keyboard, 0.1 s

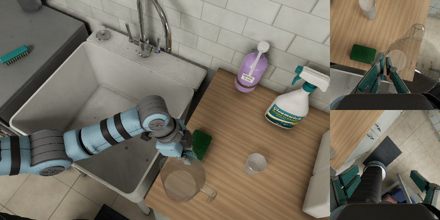R 137 580 -179, 0 100 0, 28 0 -96, 120. L 66 688 218, 38 91 -14, -25 -4 -97, 4. Camera 1709, 0 88 48, 100 0 0

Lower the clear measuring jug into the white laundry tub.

L> a4 r13 w2 e1 x4
